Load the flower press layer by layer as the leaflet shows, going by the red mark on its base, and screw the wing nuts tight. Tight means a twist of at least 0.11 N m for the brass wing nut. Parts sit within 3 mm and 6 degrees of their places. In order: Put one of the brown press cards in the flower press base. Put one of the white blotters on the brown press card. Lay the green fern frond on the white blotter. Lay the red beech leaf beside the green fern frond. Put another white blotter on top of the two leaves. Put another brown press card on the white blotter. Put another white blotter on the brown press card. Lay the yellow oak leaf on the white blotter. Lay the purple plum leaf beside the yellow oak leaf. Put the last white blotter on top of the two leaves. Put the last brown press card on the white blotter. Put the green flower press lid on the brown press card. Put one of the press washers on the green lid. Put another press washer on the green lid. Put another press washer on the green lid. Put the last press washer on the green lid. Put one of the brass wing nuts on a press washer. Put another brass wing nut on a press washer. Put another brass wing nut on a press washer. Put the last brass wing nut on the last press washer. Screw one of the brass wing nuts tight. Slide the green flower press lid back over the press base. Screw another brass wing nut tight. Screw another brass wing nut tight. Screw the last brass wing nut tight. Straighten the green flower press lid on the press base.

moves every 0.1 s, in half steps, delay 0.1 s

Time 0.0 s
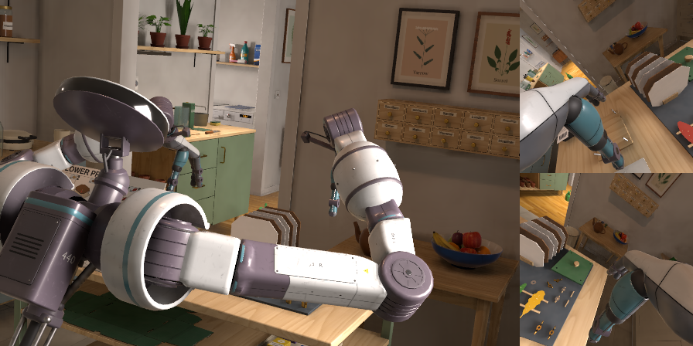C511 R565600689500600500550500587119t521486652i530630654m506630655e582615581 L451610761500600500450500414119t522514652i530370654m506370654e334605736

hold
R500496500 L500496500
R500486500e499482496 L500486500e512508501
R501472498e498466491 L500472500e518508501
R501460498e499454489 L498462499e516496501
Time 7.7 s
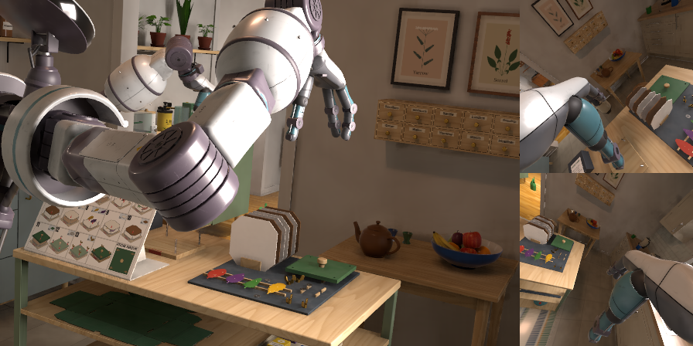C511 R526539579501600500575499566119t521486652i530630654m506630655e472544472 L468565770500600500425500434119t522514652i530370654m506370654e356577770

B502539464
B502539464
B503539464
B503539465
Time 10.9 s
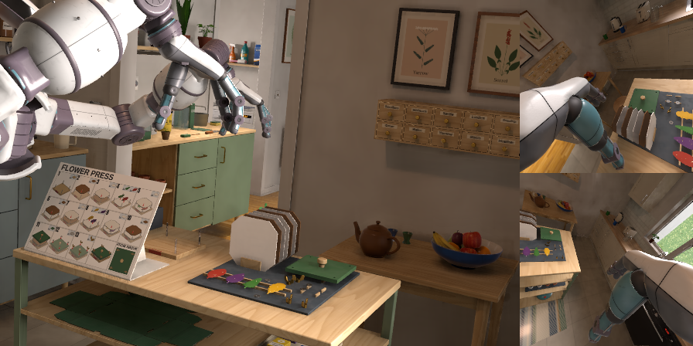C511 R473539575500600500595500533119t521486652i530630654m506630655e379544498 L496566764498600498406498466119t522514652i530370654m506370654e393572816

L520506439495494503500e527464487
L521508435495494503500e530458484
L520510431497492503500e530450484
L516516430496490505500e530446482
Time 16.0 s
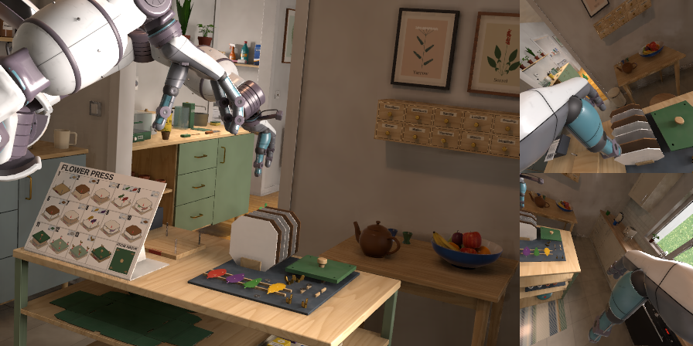C511 R472538575501600500595499533119t521486652i530630654m506630655e379544498 L511590759505599510470511405053t522497654i521402655m508445593e409502787

L511524518t500492499i501511500
L509532519t500490500i501511500
L513524520t500489500i501512500
L511524520t500489500i501512500
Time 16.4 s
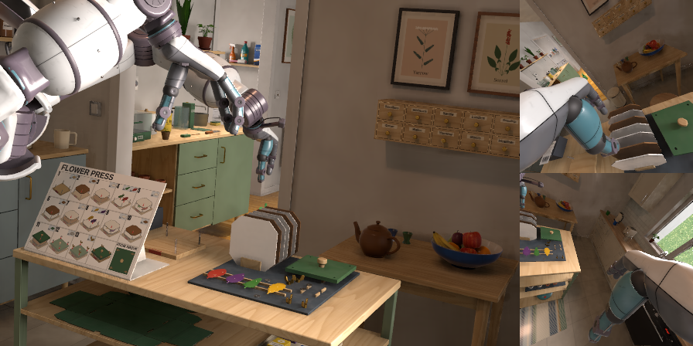C511 R473539575501600500595500533119t521486652i530630654m506630655e379544498 L513596762505599509470511405038t522488653i523413655m508446593e410505788

L509526519502500501500t500489500i501512500
L511524520t500489500i501510500
L511524518t500489500i501505500e507530512
L511526520t500489500i500503500e504542522
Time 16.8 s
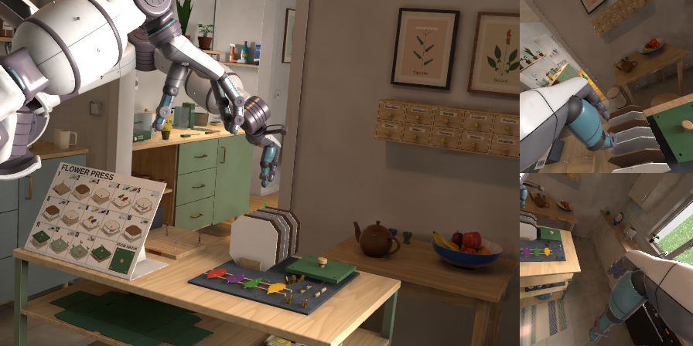C511 R472539575501600500595500533119t521486652i530630654m506630655e379544498 L516601767505599510470511405018t522474653i524426655m508446593e412510790

L510530522t500488500e503536518
L512522522t500488500
L509526519
L508528517t500494498i501508498m500500498
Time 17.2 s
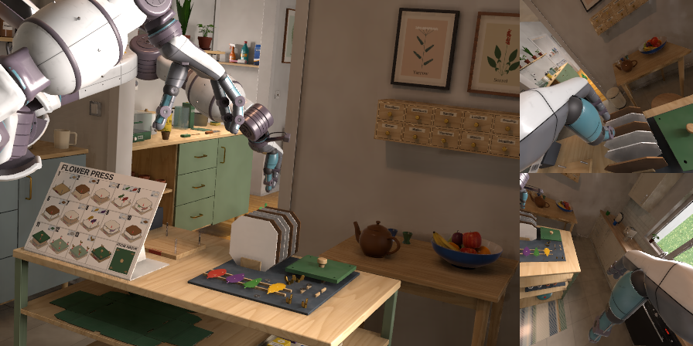C511 R473539575501600500595500533119t521486652i530630654m506630655e379544498 L518607771505599510470511405004t522461653i524427655m508446593e413516792

L508526515t500499500i500501500m501500500
L510524515t500497500m501500500
L508524515t500494499i500504499m500500499
L507526512t501485495i502513495m500501496
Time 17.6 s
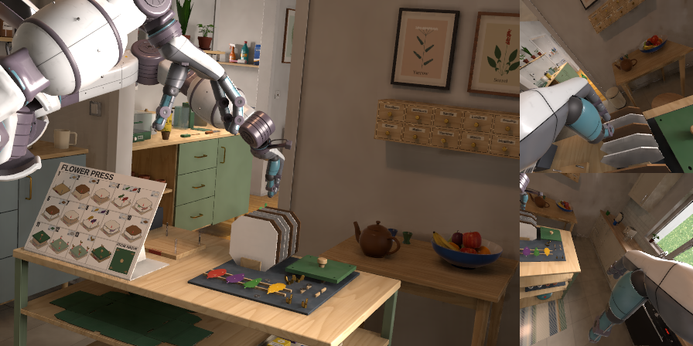C511 R473539575501600500595500533119t521486652i530630654m506630655e379544498 L520613775505599510470511405000t522455652i525432654m509446592e414520793

L505524510t500499500i500498500m499500500
L504522507m500500502
L503520505e505506497
L501524502e506506495
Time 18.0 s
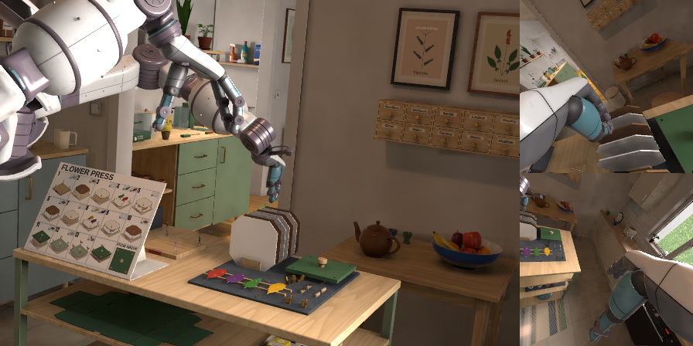C511 R473539575500600500595500533119t521486652i530630654m506630655e379544498 L521618776505599510470511405000t522455653i524428654m509446593e415523793

L500532500e506518500
L500538500e507532506
L500526500e504528507
hold
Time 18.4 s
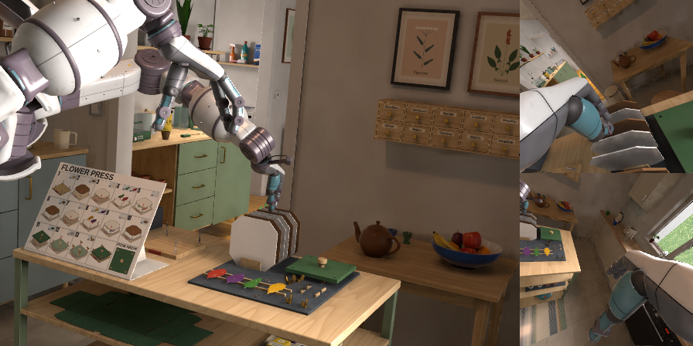C511 R473539575500600500595500533119t521486652i530630654m506630655e379545498 L521624776505599510470511405000t522456653i524428655m509446593e416528794

L500496500
hold
hold
hold
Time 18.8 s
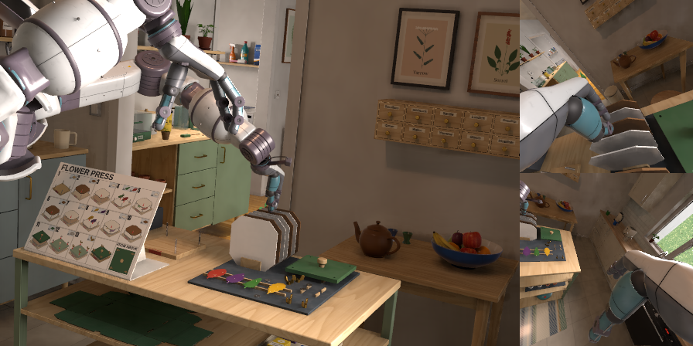C511 R472539575501600500595500533119t521486652i530630654m506630655e379544498 L521624776505599510470511405000t522456653i524428655m509446593e416528794

hold
hold
hold
hold
L497514503
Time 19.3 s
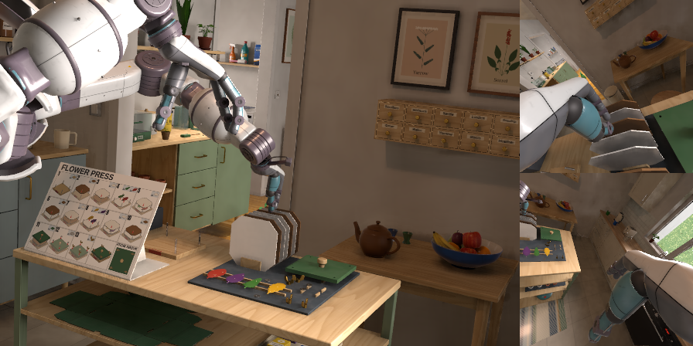C511 R473539575500600500595500533119t521486652i530630654m506630655e379544498 L521624776505599510470511405000t522456653i524428655m509446593e416528794

L496530507
L496534505
L499526502
L500514500
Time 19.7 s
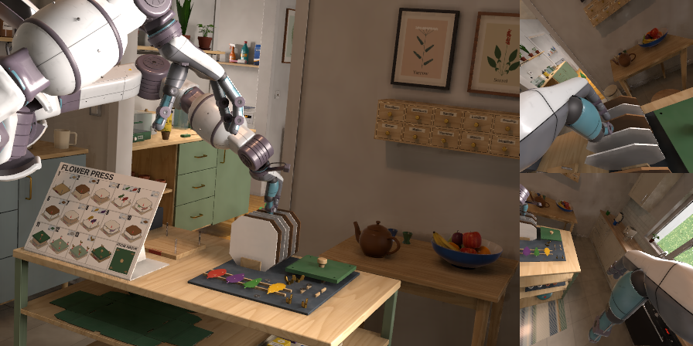C511 R473539575500600500595500533119t521486652i530630654m506630655e379544498 L520630777505599510470511405000t522456653i524428655m509446593e416531794

hold
hold
hold
Lt500499500
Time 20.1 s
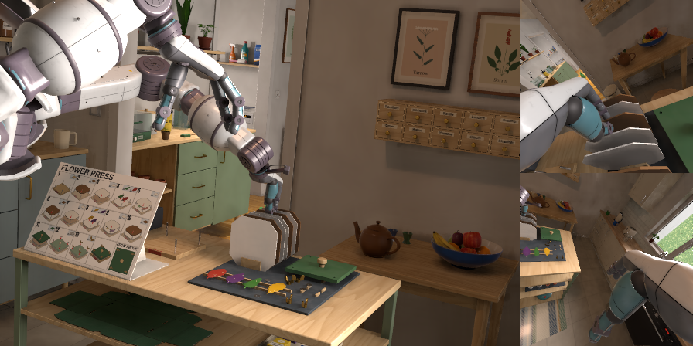C511 R473539575501600500595500533119t521486652i530630654m506630655e379544498 L520630777505599510470511405000t522455653i524428655m509446593e416532794

Lt499496500i500503500
hold
Li500504500
Lt500497500i500504500
Lt500497500i500504500
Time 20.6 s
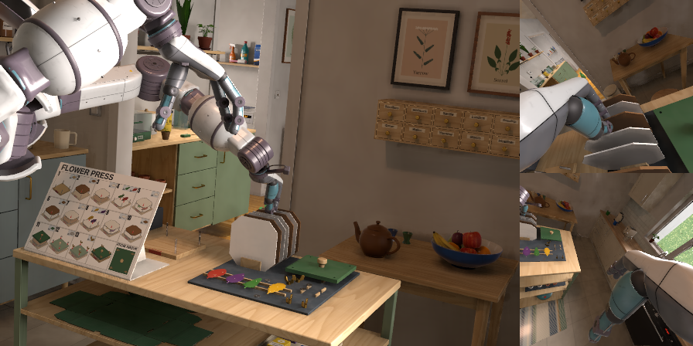C511 R473539575500600500595500533119t521486652i530630654m506630655e379544498 L520630777505599510470511405000t521452653i524431655m509446593e416532794

Lt500499499i500502499m500500499
Lt501495498i501505498m500500497
Lt501492497i501508497m500501496
Li501507497m500500496
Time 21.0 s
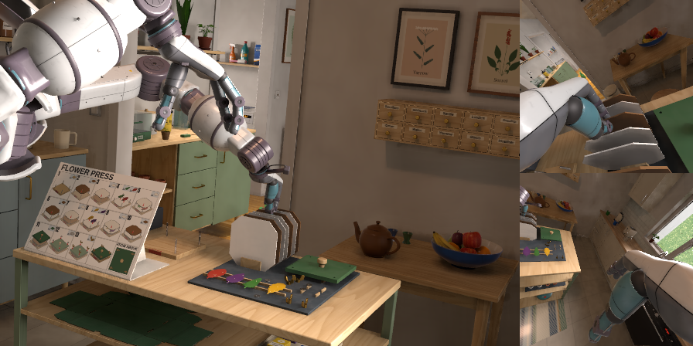C511 R473539575500600500595500533119t521486652i530630654m506630655e379544498 L520631777505599510470511405000t521452653i525432655m509446591e416532794

Lt501492498m500500496
Li501507498m500500496
Lm500500496
Lm500500496
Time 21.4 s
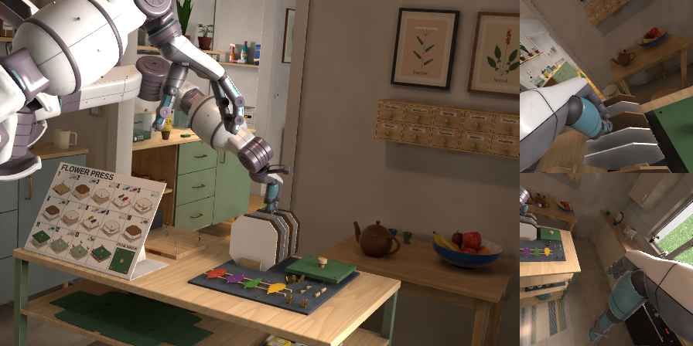C511 R473539575500600500595500533119t521486652i530630654m506630655e379544498 L520630777505599510470511405000t521450653i525432655m509446586e416532794

hold
L500494500t501492497i501508497m500500496
L500468500e494478500
L500436500e487462500
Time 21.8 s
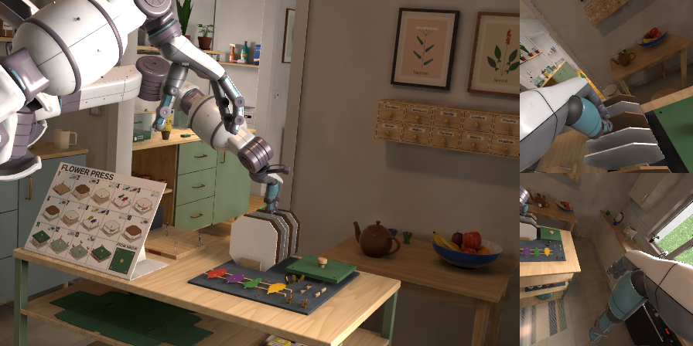C511 R473539575500600500595500533119t521486652i530630654m506630655e379545498 L520628777505599510470511405000t521451653i525432655m509446581e416530795

L500410500m500499498e480452503
L498398499e479448502
L498396499e479448502
L500392500e479450500
